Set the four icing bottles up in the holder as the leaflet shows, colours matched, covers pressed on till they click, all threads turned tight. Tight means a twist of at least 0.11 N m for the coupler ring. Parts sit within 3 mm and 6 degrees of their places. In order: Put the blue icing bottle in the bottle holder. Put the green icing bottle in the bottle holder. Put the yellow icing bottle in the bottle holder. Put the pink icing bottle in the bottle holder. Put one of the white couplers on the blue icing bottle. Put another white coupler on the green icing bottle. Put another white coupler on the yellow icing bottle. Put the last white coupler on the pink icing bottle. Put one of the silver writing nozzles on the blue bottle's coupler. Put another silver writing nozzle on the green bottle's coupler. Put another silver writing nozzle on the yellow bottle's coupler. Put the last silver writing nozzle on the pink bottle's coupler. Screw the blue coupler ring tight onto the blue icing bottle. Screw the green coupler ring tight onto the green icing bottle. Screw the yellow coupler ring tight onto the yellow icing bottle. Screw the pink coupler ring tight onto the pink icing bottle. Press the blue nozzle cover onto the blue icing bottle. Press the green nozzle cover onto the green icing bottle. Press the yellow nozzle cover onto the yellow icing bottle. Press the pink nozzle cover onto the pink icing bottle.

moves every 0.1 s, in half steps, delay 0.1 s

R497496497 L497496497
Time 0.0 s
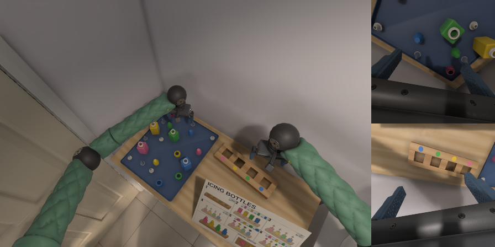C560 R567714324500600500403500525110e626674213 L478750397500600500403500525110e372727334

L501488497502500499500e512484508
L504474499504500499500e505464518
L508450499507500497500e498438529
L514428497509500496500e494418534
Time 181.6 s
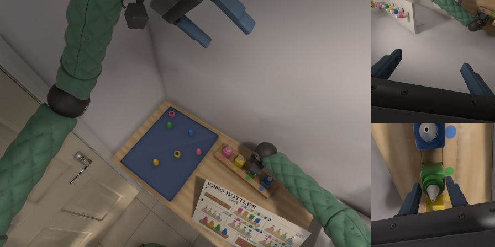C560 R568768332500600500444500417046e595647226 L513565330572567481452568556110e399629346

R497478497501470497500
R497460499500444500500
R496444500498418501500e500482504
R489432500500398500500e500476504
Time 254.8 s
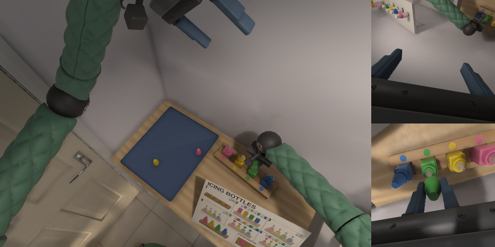C560 R566747333500600500427500568028e597642220 L513565329572567482452568556110e399629346

R504530494
R497512497
R497500497
hold
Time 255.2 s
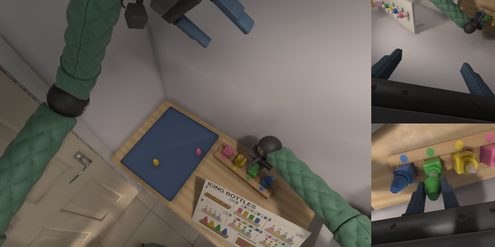C560 R568753332500600500427500569028e597643220 L513566330572567481452568556110e398629346

hold
hold
hold
hold
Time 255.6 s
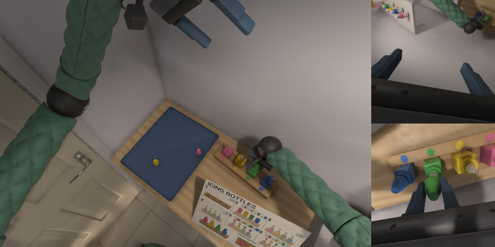C560 R568753332500600500427500569028e597643220 L513566329572567481452568556110e399629346

R496496501
hold
hold
hold
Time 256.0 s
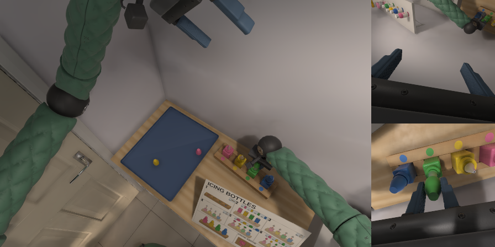C560 R568753332500600500427500569028e597643220 L513566330572567481452568556110e398629346

R499508496
R499522496
R497534497
R497534497500502500500
R497524499500510500500
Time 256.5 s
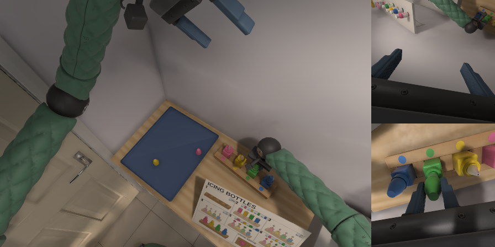C560 R568757332500600500427500569028e596645221 L513566330572567481452568556110e399629346

R497512499502518499500
R497506497502524499500
R497506497500526500500
R497504497500522500500e493506526
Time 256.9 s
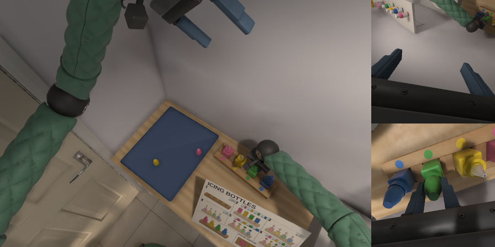C560 R568762332500600501435500576029e596647222 L513566330572567481452568556110e399629346

R497506499500518500500
hold
R497498499500504500500
hold
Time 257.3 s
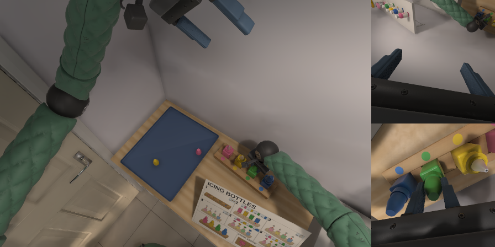C560 R568763332500600500446500584029e596647223 L513566330572567481452568556110e399629346

hold
hold
hold
hold
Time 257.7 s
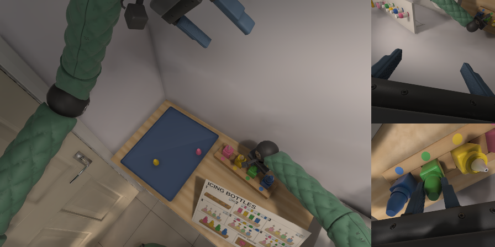C560 R568763332500600501446500584030e596647223 L513566330572567481452568556110e399629346

R499496496
hold
hold
hold
R497502499
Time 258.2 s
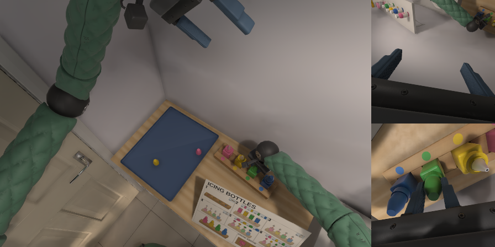C560 R568763332500600501446500584030e596647223 L513566330572567481452568556110e399629346

R497508499
R497512497
R499516496
hold
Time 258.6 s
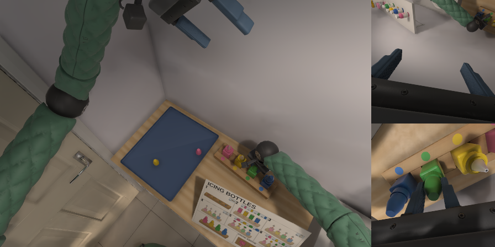C560 R568764332500600501446499584030e596647223 L513565329572567481452568556110e399629346

hold
R499506496
R499498496
R499496496
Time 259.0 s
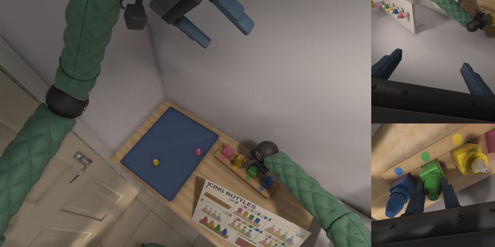C560 R568764332500600501446499584030e596647223 L513566330572567481452568556110e399630346

hold
hold
hold
R498496494499500498511
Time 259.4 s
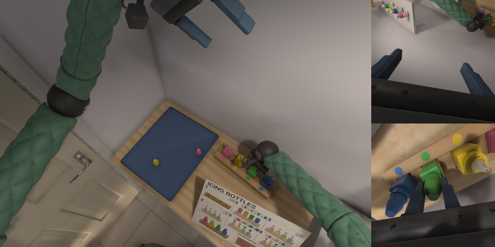C560 R568764332500600501446499584030e596647223 L513566330572567481452568556110e399629346

R499496496
hold
hold
R497494499
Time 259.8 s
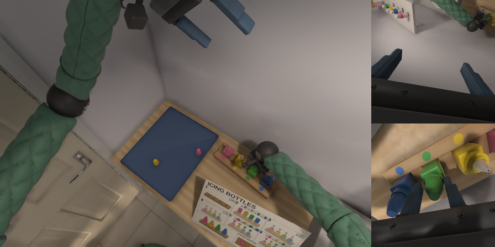C560 R568764332500600501446500584041e596647223 L513566330572567481452568556110e399629346

R497478499
R495456498
R495426498
R492408497e502476495
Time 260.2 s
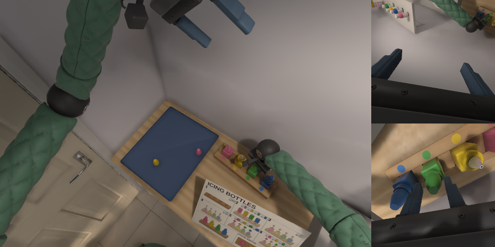C560 R568756332500600501446500584041e597645220 L513566330572567481452568556110e399629346

R467418502500498500500e498478511
R435444508500496500503e492486535
R409484514498496501500
R399512516498496501500
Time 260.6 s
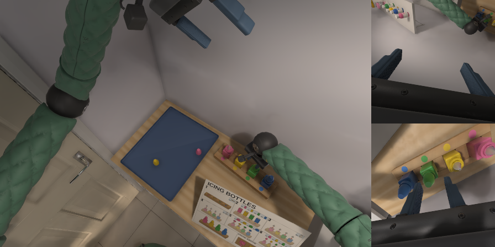C560 R559744333500600501445499583041e597641220 L513566329572567482452568556110e398629346

R390528515498494501500
R394528514500494500500e475516579
R389528513500494500500
R389526513502494499500
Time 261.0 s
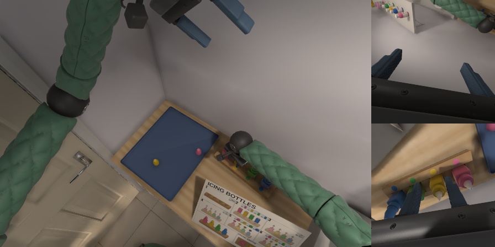C560 R538750337500600500441500581044e593643232 L513566330572567481452568556110e399629346

R391526512502494499500
R391526513500494500500e462524584
R392528514500494500500e455526588
R391526517500494500500e452526587
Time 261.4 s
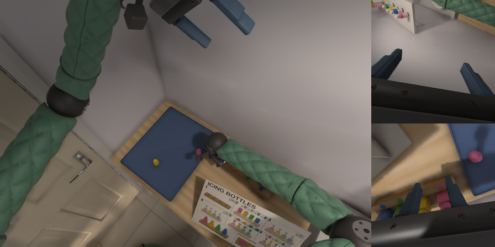C560 R516756340500600500438500579044e587646247 L513566329572567481452568556110e399629346

R394526515500494500500e449528584
R390528515500494500500e447530583
R392528514501494502500e441536581
R392526514501494502500e440536577
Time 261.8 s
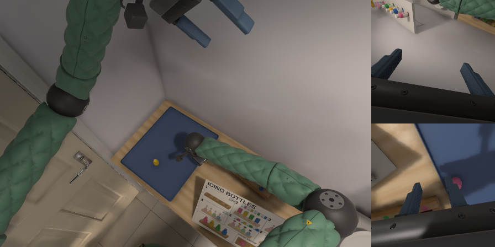C560 R494762344501600500435500576044e578651264 L513566330572567481452568556110e399629346

R393526512500494500500e435534577
R392526514502494499500
R390528515502494499500
R394528514500494500500
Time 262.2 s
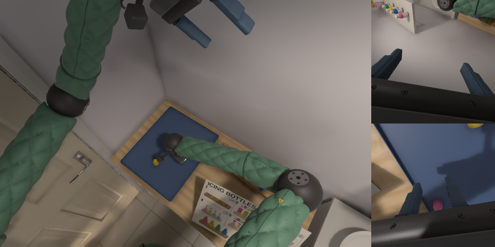C560 R471769347500600500431500573044e565657279 L513566330572567481452568556110e399629346

R396526513500494500500
R398524514500494500500e423534560
R408522512e430530551
R423516511503496501500e437528542
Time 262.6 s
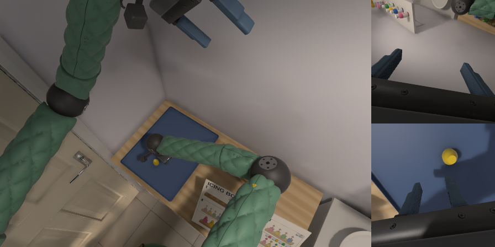C560 R450775350501600500428501570044e550664292 L513566330572567481452568556110e399629346

R446512506
R465506503500498500500
R483502500
R493498498
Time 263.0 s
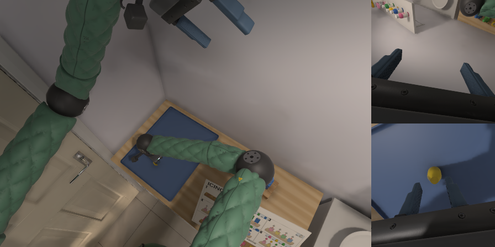C560 R440777352500600500427500569044e541667298 L513566330572567481452568556110e400629346

hold
hold
R496512500
R496528500
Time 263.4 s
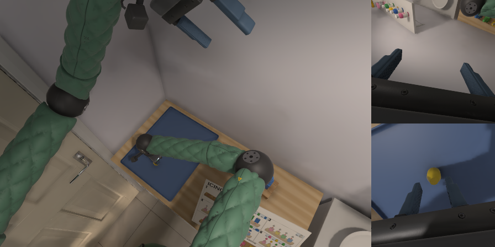C560 R440778352500600500427500569044e540667299 L513566330572567481452568556110e399629346

R497542497
R497546499
R497538497
R499526498
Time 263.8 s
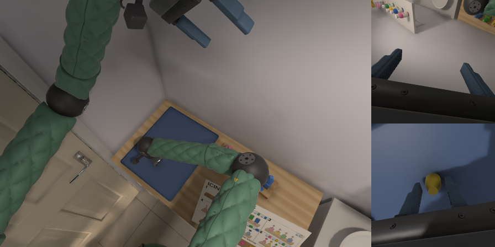C560 R440787352500600500427500569044e538672299 L513566330572567481452568556110e399629346

R499512498
hold
hold
R497496497500500500476
hold
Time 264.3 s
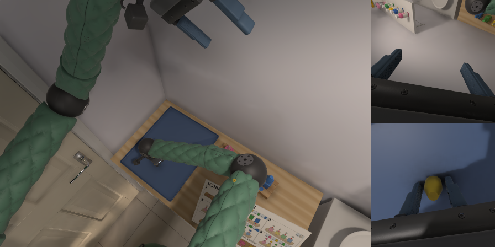C560 R440789352500600500427500569044e537674299 L513566330572567481452568556110e399629346

hold
hold
R501500497
R516492498
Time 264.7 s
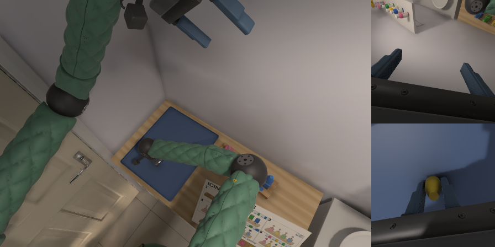C560 R440789352500600500427500569028e538674299 L513566330572567481452568556110e399629346

R537486496
R565474496
R588464494
R600460493e567464457
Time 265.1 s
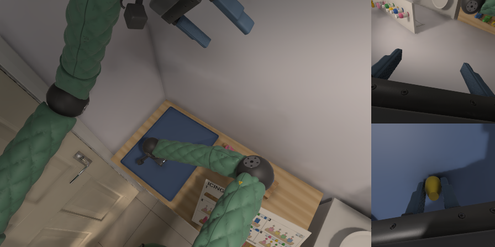C560 R448787351500600500427500569028e544672295 L513566330572567481452568556110e400629346

R604458492e564462456
R600460493e559468453
R601460495e558470450
R605460493
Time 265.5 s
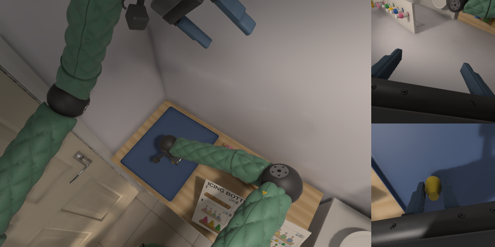C560 R469779350500600500427500569028e559663285 L514566329572567481452568556110e399629346

R602458492
R604458492
R603460494
R605460493e542472447
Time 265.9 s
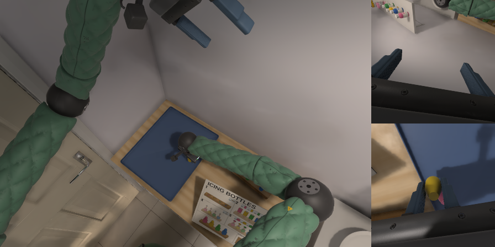C560 R491771349500600500427500569028e572656271 L513566330572567481452568556110e399629346

R605460493
R603458494
R602460492
R600458493
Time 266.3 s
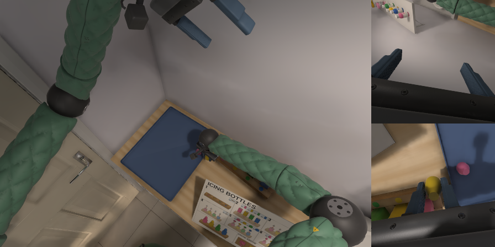C560 R514763348500600500427500569028e581650258 L513566330572567481452568556110e399629346

R604458492e526482451
R602460492e522480457
R603462494
R590470495
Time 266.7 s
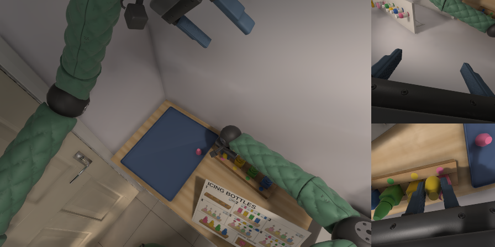C560 R535755347500600500427500569028e588644245 L513566330572567481452568556110e399629346

R573480495
R550494496
R526504496
R510504498
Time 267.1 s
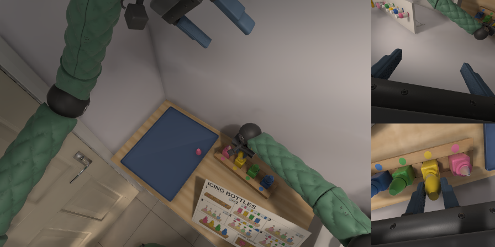C560 R552752346500600500427500569028e592644237 L513566330572567481452568556110e399629346

R501500497
hold
hold
R497514497502500499500e492506518
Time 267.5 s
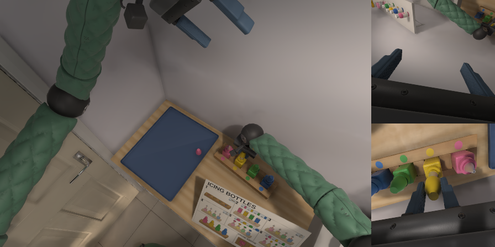C560 R553753346500600500427500569028e592644237 L513566330572567481452568556110e399629346

R497530497504500499500
R495534498503506497500
R494532496501512497500
R496516500500520500500
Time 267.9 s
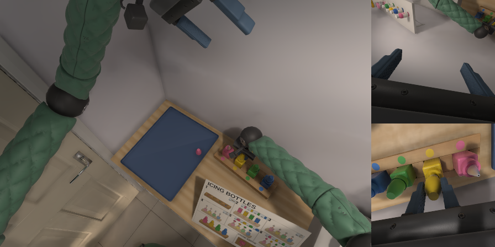C560 R553758346501600501428500570029e591645238 L513566329572567482452568556110e398629346

R497510499500526500500
R497506499500526500500
R497506497500524500500
hold
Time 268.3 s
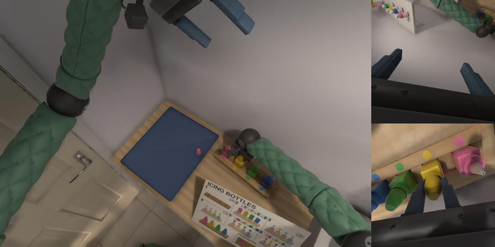C560 R553762346501600501441500581030e591647239 L513566330572567481452568556110e399629346

hold
hold
R497502499
R497508499
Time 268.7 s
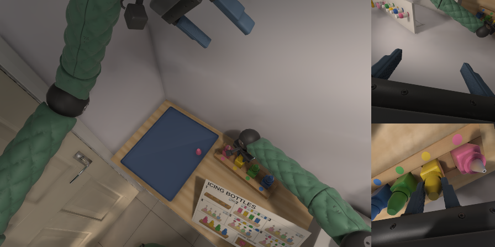C560 R553762346501600501446500584030e591647239 L513566330572567481452568556110e399629346

R497510497
R497512497500502500500
R497514497
R497512497500500500500
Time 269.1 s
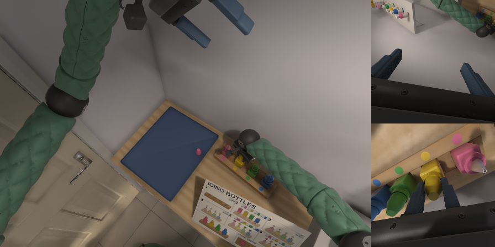C560 R553763346501600501446500584030e590648239 L513566329572567481452568556110e399629346

R497502497
R497496497
R497494497
hold
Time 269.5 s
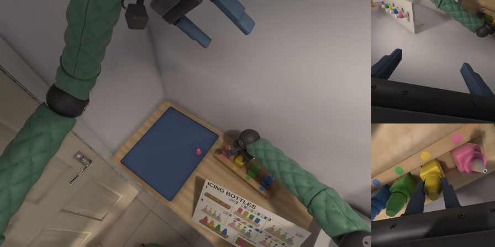C560 R553763346501600501446500584030e590648239 L513566330572567481452568556110e399629346

hold
hold
hold
R497494497500500500511
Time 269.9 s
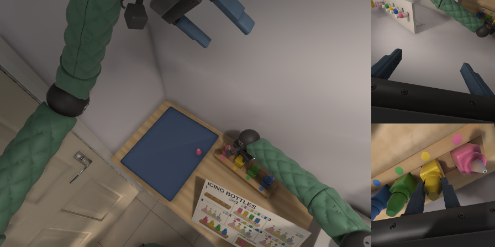C560 R553763346501600501446500584030e591648239 L513566330572567481452568556110e398629346

hold
hold
hold
R497486499
R497468499e496490512
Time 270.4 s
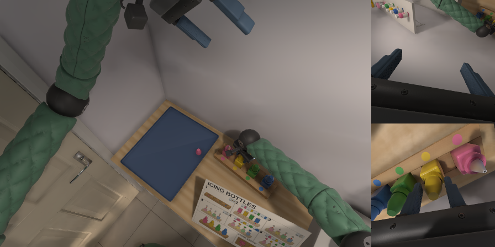C560 R553763346501600501446500584041e591648239 L513566330572567481452568556110e399629346

R497440499
R497410497
R482412503500498500503
R456448513500492500500
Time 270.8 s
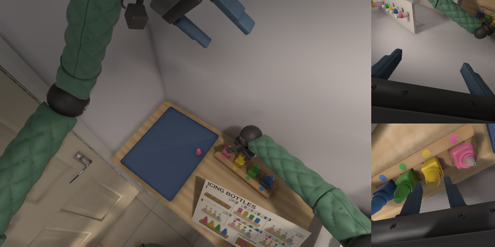C560 R553752346501600501446500584041e592643236 L513566330572567481452568556110e399629346

R428494524498488501500e474504566
R415534531498486501500
R408554534500484500500
R405562533500484500500
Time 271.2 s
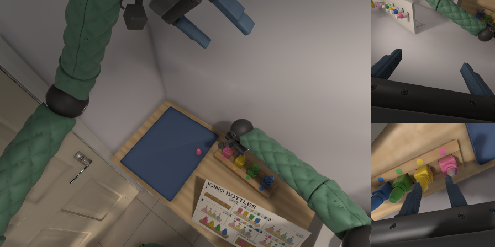C560 R541748350501600501440500580044e589642244 L513566330572567481452568556110e398629346

R409558531500484500500
R406558528500484500500e446542588
R408556529500484500500e442540587
R408558529500484500500e438544584
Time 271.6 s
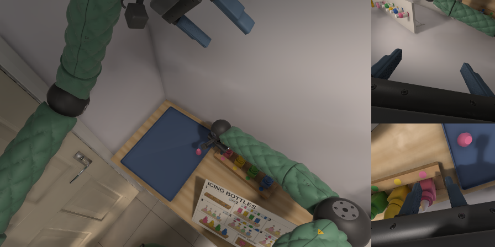C560 R522762357501600500431500573044e580649260 L513566330572567481452568556110e399629346

R413556530500484500500e439548575
R428546524500486500500e448542559
R445532519501490502500e456534547
R461522511501494502500
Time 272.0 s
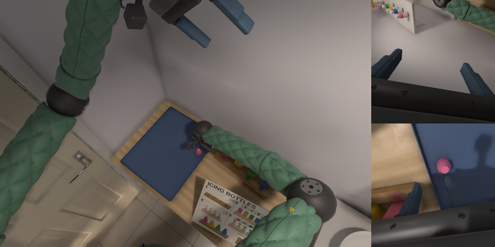C560 R505774364501600500423501564044e570656274 L513566330572567481452568556110e399629346

R476510505
hold
hold
R497496499
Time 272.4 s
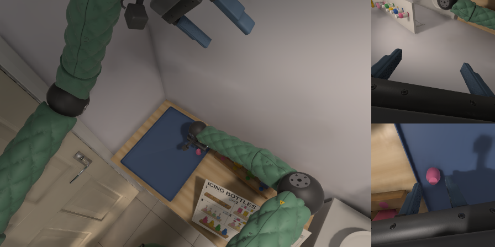C560 R500777365500600500422500562044e566658277 L513566330572567481452568556110e399629346

hold
hold
hold
R497498499
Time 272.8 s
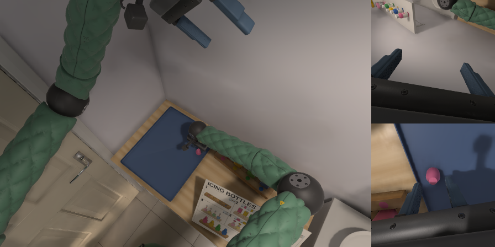C560 R500777366500600500422500562044e566658278 L513566330572567481452568556110e399629346

hold
hold
hold
hold
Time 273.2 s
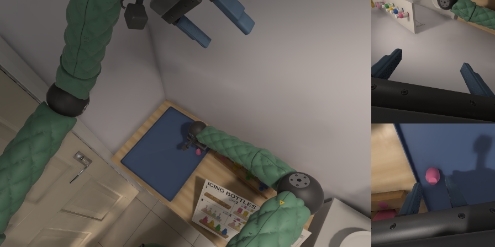C560 R500778366500600500422500562044e566658278 L513566330572567481452568556110e399629346

R497512497
R497528497
R499542496
R500544500
R499538498
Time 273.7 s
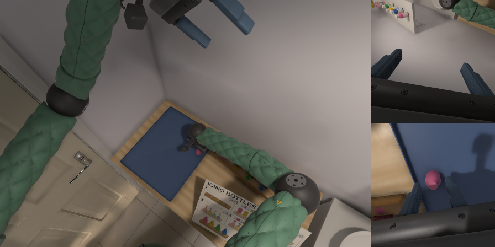C560 R500783365500600500422500562044e565662278 L513566330572567481452568556110e399629346

R497526497
R497510499
hold
hold
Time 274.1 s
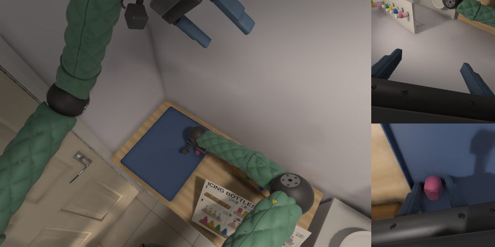C560 R500790366500600500422500562044e563665279 L513566330572567481452568556110e399629346

R497496497501500497475
hold
R497496499500500500500
hold
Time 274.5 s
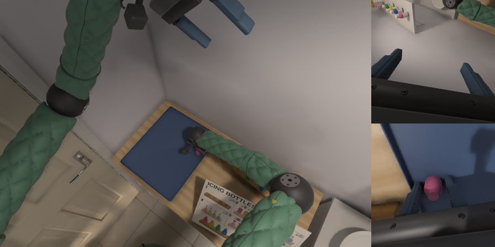C560 R500789365501600500422500562043e563665279 L513566330572567481452568556110e399629346

hold
hold
R497486497
R499468498
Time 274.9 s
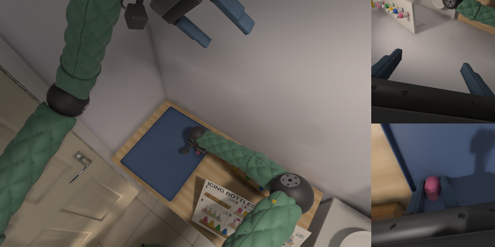C560 R500789366500600500422500562028e563665279 L513566330572567481452568556110e399629346

R507442497
R519414495
R537400490e527452481
R554402490500504500500
